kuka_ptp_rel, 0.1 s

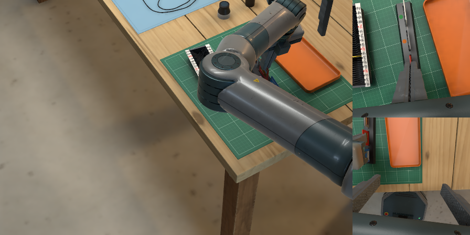R joints 89 10 -78 79 -93 102 -112, 657 10 232, 0 0 -100, 0 -100 0, 128. L joints 86 31 -99 87 -107 71 -118, 734 184 69, 26 1 -97, 4 -100 0, 1. Torso joints 762. Camera -259 767 1275, 59 -19 -79, -33 -94 -3

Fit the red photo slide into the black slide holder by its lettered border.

L: PTP_REL {A1 -0.17, A2 -0.02, A3 -0.06, A4 -0.05, A5 -0.14, A6 -0.15, A7 0.04}
L: GRIP(0.2)
